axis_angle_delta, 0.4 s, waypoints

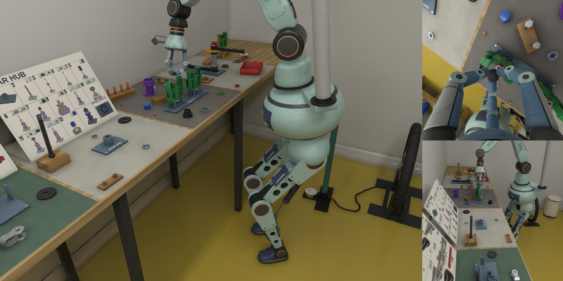R 432 -103 967, 17 27 -95, -53 -79 -32, 17, tips 0 -15 147, 14 9 146, -16 8 146. Base. Camera 341 1297 1428, -3 -86 -50, -100 6 -4

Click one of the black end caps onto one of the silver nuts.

position: 0.0 -0.1 -0.9; rotation: -0.99 0.17 -0.04 0.4; gripper: 0.2; thumb: 0.0 0.6 -0.3; index: -0.8 -0.4 -0.3; middle: 0.9 -0.5 -0.4
base: 0.0 0.0 0.0
